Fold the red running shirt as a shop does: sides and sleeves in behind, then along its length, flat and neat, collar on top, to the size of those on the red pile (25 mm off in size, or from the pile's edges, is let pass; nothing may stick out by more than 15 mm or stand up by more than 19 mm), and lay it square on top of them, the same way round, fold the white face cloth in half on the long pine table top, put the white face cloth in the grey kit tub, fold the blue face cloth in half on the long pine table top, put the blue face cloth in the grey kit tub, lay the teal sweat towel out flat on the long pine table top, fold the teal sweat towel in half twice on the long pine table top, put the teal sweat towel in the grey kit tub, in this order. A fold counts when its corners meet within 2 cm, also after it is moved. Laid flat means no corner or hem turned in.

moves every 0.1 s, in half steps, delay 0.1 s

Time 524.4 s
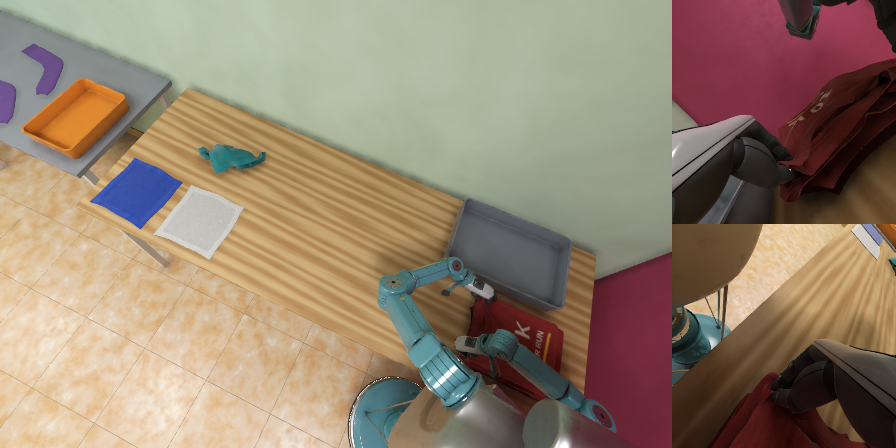C564 R643810278538591480420543543000t513540624i520550625m504551625e697754230 L669810324546586477423552538000t515461624i520445627m505447626e568763318

R497500502505500509500t502484501i500518500m500517502 L495502503507500515500t499516501i501488498m500487499
R497500502505500509500t501488500i500510500m500515501 L495502503507500515500t499517502i501489499m500494500
R497500502505500509500t500495500i500503500m500510500 L496502500506500513500t499516502m500499500
R495500503t500501500i500499500m500499500 L496502500504500507500t500512501i500500501
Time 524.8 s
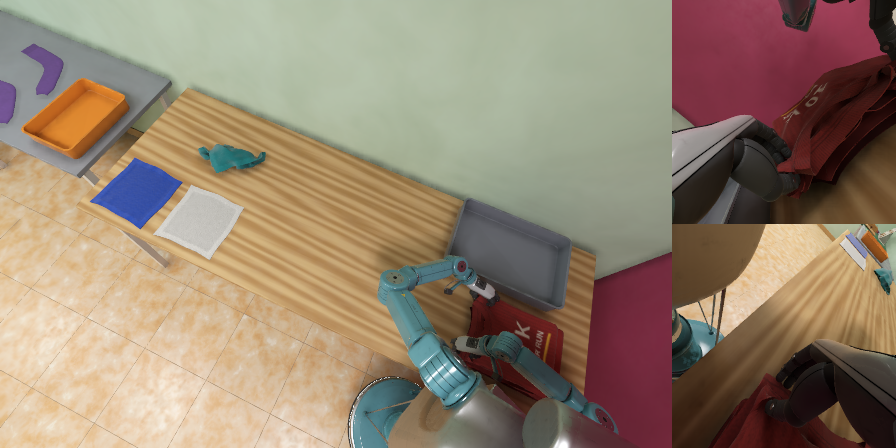C564 R642810278530594484417534544032t516523624i521569625m504571625e699756227 L667810325535592482418540541027t515473624i522430625m504431625e568759321

R495500503502500503500t500507500m500498500 L492500502502500503500t501503501i499499501
R490502503502500503500t501514497i500495498m500495499 L487500506502500503500t501488498i499504499m500502499e492486507
R487502506501502506500t501520495i500490497m500494498 L484502508502500503500t502478496i499508498m500504499
R480502510502502508500t501517495 L477502512503500505500t502473492i500513496m501507497
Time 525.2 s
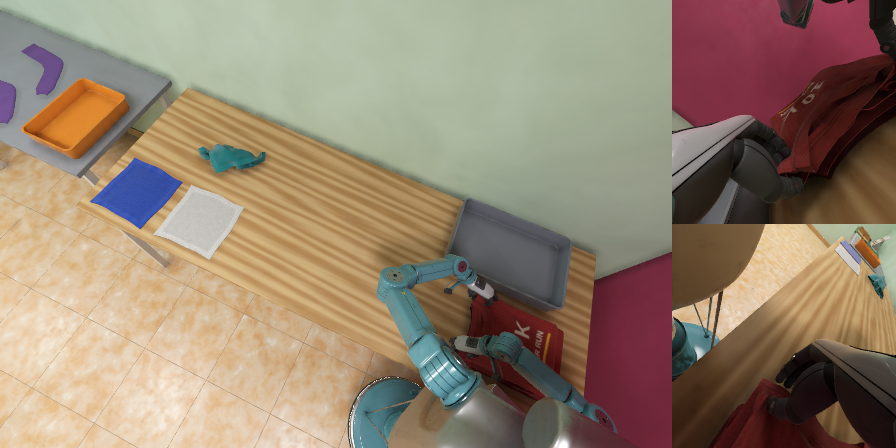C564 R640810279527595486416531545020t516532623i521565624m504569624e699757227 L665810326532593484416536541026t515473624i521431625m504432625e567757322

R477502512504502507500t501509498 L471502513502500508500t502483495i500510498m501506498
R476502510505502509500t499483505i500508503m500502502 L471502513503500510500t500495499i500504499
R477502509505502509500t498482505 L472502512503500510500t499503503i500500501m500501501
R482502509505502509500 L477500512504500507500t499505503i500499501
